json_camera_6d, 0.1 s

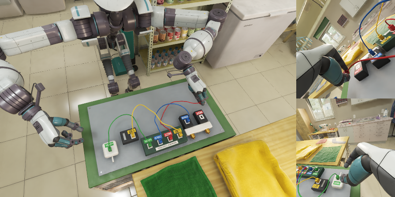R -280 147 641, 62 30 73, 26 79 -55, 13, tips 22 34 154, 23 82 155, 9 54 93. L 297 16 890, 40 75 52, -34 -41 85, 2, tips 21 -43 153, 24 -73 155, 9 -56 80. Base. Camera 840, 5 -53 -85
{"right": {"position": [-0.280, 0.147, 0.641], "rotation": [0.739, -0.530, -0.416, 0.262, 0.795, -0.547], "gripper": 0.013, "thumb": [0.022, 0.034, 0.154], "index": [0.023, 0.082, 0.155], "middle": [0.009, 0.054, 0.093]}, "left": {"position": [0.297, 0.016, 0.890], "rotation": [-0.852, 0.516, -0.089, -0.336, -0.408, 0.849], "gripper": 0.002, "thumb": [0.021, -0.043, 0.153], "index": [0.024, -0.073, 0.155], "middle": [0.009, -0.056, 0.080]}, "base": [0.000, 0.000, 0.000]}

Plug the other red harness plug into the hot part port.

{"right": {"position": [-0.280, 0.147, 0.641], "rotation": [0.739, -0.530, -0.416, 0.262, 0.795, -0.547], "gripper": 0.013, "thumb": [0.022, 0.034, 0.154], "index": [0.023, 0.082, 0.155], "middle": [0.008, 0.054, 0.093]}, "left": {"position": [0.299, 0.016, 0.871], "rotation": [-0.790, 0.526, -0.315, -0.508, -0.275, 0.816], "gripper": 0.000, "thumb": [0.023, -0.052, 0.150], "index": [0.026, -0.063, 0.152], "middle": [0.009, -0.056, 0.079]}, "base": [0.000, 0.000, 0.000]}
